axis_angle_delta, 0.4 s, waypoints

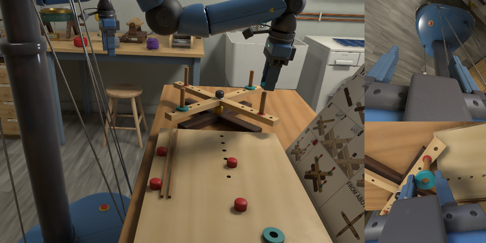R 518 -352 176, -4 11 -99, -43 -90 -9, 35. L 165 205 175, 0 0 -100, 0 -100 0, 94. Base. Camera -48 -1035 438, 36 83 -42, 92 -39 3

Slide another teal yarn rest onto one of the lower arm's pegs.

right position: -0.2 0.0 -1.6; rotation: 0.95 0.31 -0.01 3.1; gripper: 2.5
left position: 0.0 0.0 0.0
base: 0.0 0.0 0.0
